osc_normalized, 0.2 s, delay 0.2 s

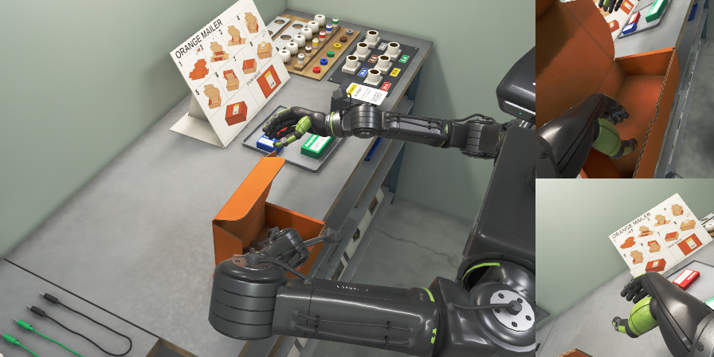R 592 -238 985, 59 70 -40, 78 -63 3, 40, tips 15 19 124, 21 75 125, 4 74 125, -12 75 122, -27 77 109. L 454 39 849, -1 1 -100, -78 63 1, 41, tips 15 -19 125, 21 -74 125, 4 -75 125, -12 -75 122, -27 -77 109. Base. Camera 119 696 1797, 34 -66 -67, -89 -46 0

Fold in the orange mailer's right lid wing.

[-0.003, -0.003, 0.001, 0.000, 0.000, 0.000, 0.17, 0.000, 0.000, 0.000, 0.000, 0.000, 0.000, 0.000, 0.000, 0.000, 0.000, 0.000, 0.000, 0.000, 0.000, 0.000, -0.003, 0.000, -0.001, 0.000, 0.000, 0.000, 0.16, 0.001, -0.006, -0.003, 0.000, 0.000, 0.000, 0.000, 0.000, 0.000, 0.000, 0.000, 0.000, 0.000, 0.000, 0.000, 0.000, 0.000, 0.000]
